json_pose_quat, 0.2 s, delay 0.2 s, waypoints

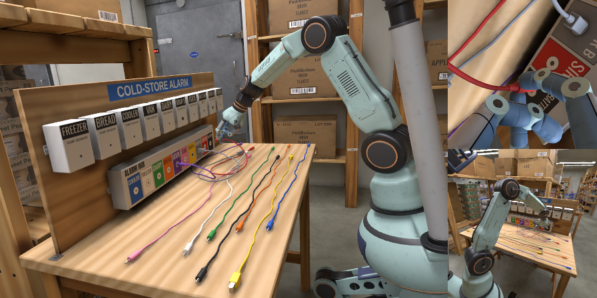R 570 -209 95, 58 0 -82, 82 0 58, 18, tips 0 29 102, 11 -2 141, -10 0 141. Base. Camera 103 909 371, 37 -89 -26, -93 -36 -8
{"arm": {"position": [0.570, -0.209, 0.095], "rotation": [0.215, 0.675, 0.672, 0.214], "gripper": 0.018, "thumb": [0.000, 0.029, 0.102], "index": [0.011, -0.002, 0.141], "middle": [-0.010, 0.000, 0.141]}, "base": [0.000, 0.000, 0.000]}

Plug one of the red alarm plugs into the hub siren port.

{"arm": {"position": [0.572, -0.211, 0.094], "rotation": [0.217, 0.675, 0.673, 0.214], "gripper": 0.022, "index": [-0.013, -0.006, 0.125], "middle": [0.014, -0.004, 0.125]}}
